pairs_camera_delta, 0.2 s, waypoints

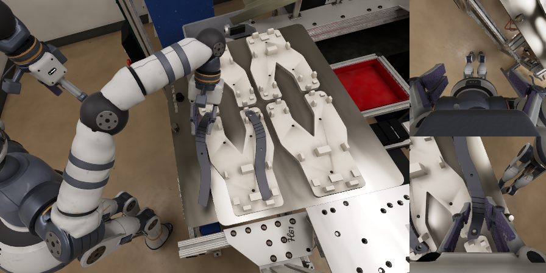R -7 -28 634, -9 77 63, -98 -18 8, 30. L -333 -99 575, 15 46 88, 82 43 -36, 120. Camera 603, -15 -46 -88

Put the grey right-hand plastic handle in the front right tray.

R: position x=+25 y=+7 z=-5 rotation rx=-2.8 ry=-7.5 rz=-16.1 grip=-29 | L: position x=+0 y=+0 z=+0
